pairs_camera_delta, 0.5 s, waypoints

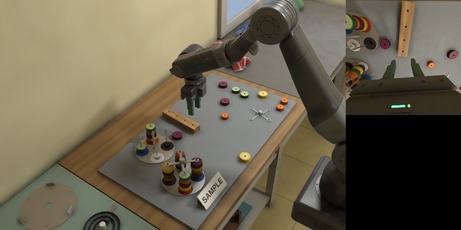R 82 -25 1387, 6 77 63, 53 -56 64, 41. Base. Camera 983, -6 -77 -63

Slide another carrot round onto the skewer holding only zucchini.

position x=+115 y=-13 z=+68 rotation rx=+0.3 ry=+4.3 rz=+3.1 | base forward=+0 left=+0 turn_left=+0.0
